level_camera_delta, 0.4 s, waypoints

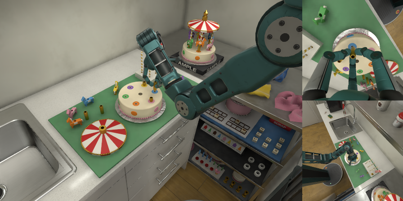R 30 526 711, 0 100 0, -48 0 -88, 11, tips 0 -13 152, 13 8 152, -11 6 152. Base. Camera 654, 2 66 75, 100 -2 0

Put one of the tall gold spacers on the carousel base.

R499508500503501500489t500506497i494496497m507496496
